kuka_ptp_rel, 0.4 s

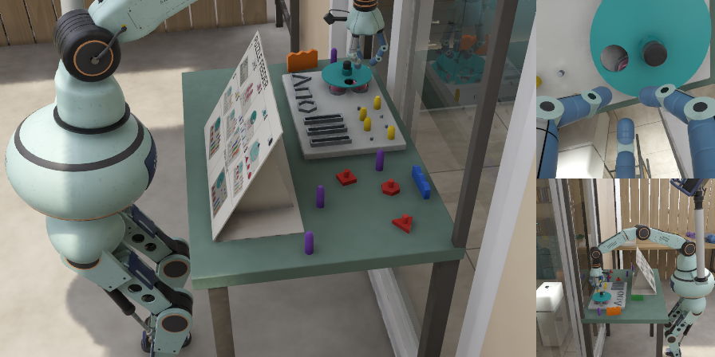R joints -18 54 54 -3 64 -23, 626 212 115, 3 1 -100, 74 68 2, 30, tips 0 -23 146, 20 11 146, -20 12 146. Torso joints 284. Base. Camera 219 -1295 978, 7 77 -63, 99 -12 -3

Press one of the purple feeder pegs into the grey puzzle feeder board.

PTP_REL {A1 -7.42, A2 2.14, A3 -3.87, A4 -0.94, A5 0.69, A6 7.58}
GRIP(30.4)
